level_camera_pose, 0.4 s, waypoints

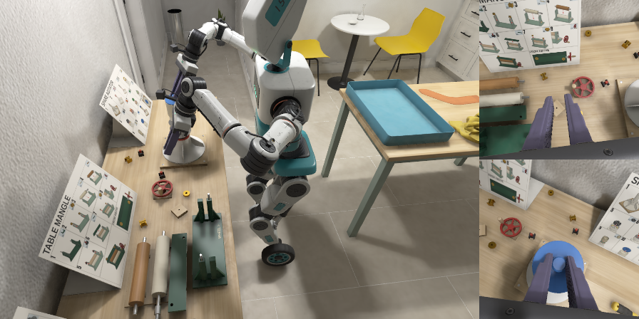R -279 676 1104, -45 86 -23, -45 1 89, 22. L -247 680 759, -43 90 -8, -18 1 98, 19. Base. Camera 1791, 1 69 72, 100 -1 0
R430669526455586477455501589022 L438670440457590492482501598019 B500500500

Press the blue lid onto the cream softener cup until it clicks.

R430668526455586478455500590042 L439670440
